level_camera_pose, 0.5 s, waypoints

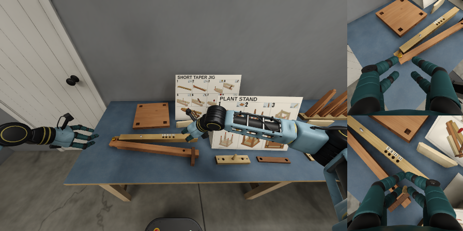R 73 486 357, -31 88 36, 76 0 65, 0, tips 19 -6 130, 19 7 131, -19 11 131, -19 -13 131. L -368 443 306, 41 76 50, 77 1 -64, 25, tips 18 21 131, 19 -21 131, -19 -21 131, -19 21 131. Base. Head 0 45. Camera 617, 0 71 70, 100 0 0
R518621339469588536576500565000t500500500i500500500m500500500r500500500 L408611327541576550577501436025t500500500i500500500m500500500r500500500 B500500500 E500500

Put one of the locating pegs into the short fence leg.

R489625351469588536576500565000t500502499i500497499m500494498r500506498 L408611327541576550577501436026i500499500 E499500
